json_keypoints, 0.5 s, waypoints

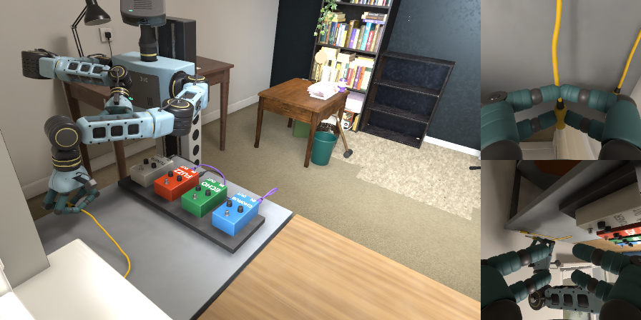R 388 151 879, 64 49 -60, -61 79 0, 24, tips 19 -20 109, 19 20 109, -19 20 109, -19 -19 109. L 637 237 783, 10 -1 -99, 99 -5 10, 0, tips 19 5 108, 19 -6 107, -19 -11 107, -19 11 108. Base. Camera 1007 866 1324, -78 -36 -50, -45 89 6
{"right": {"points": [311.8, 92.8, 951.4, 401.2, 133.8, 879.3, 374.7, 168.4, 879.2], "thumb": [18.5, -19.7, 109.2], "index": [18.6, 20.1, 109.3], "middle": [-18.6, 20.0, 109.0], "ring": [-18.6, -19.5, 109.0]}, "left": {"points": [624.7, 237.8, 902.6, 647.1, 236.4, 784.3, 627.2, 237.3, 782.3], "thumb": [18.6, 5.0, 107.6], "index": [18.6, -6.4, 107.0], "middle": [-18.6, -11.1, 107.5], "ring": [-18.6, 10.8, 108.1]}, "base": [0.0, 0.0, 0.000]}

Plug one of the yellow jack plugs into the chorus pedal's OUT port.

{"right": {"points": [311.5, 92.7, 951.3, 401.1, 133.5, 879.4, 374.5, 168.3, 879.3], "thumb": [18.5, -19.6, 109.4], "index": [18.6, 20.3, 108.8], "middle": [-18.6, 19.8, 108.9], "ring": [-18.6, -20.2, 108.8]}, "left": {"points": [624.0, 236.5, 1002.0, 646.2, 235.1, 883.6, 626.3, 236.1, 881.6], "thumb": [18.6, -7.5, 95.9], "index": [18.6, 11.0, 90.2], "middle": [-18.6, 7.8, 90.2], "ring": [-18.6, -8.6, 89.6]}, "base": [-0.1, 0.0, 0.000]}
